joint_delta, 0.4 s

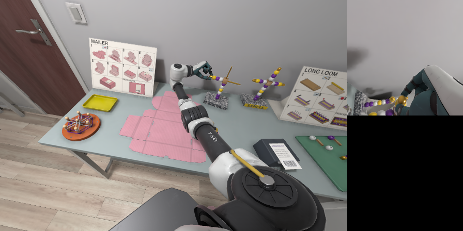R joints 64 25 33 -75 -85 39, 524 -640 173, -66 -63 -41, 42 -76 50, 5, tips 16 32 124, 16 60 125, 6 45 64, -10 43 57, -22 41 52. Torso joints 222. Base. Head -35 41. Camera 135 -53 534, 50 -43 -75, -57 -81 9

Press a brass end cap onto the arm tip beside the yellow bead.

R512495479492499509495t500508497i501492498m500500499r500500499l500500499 B500500500 E500500
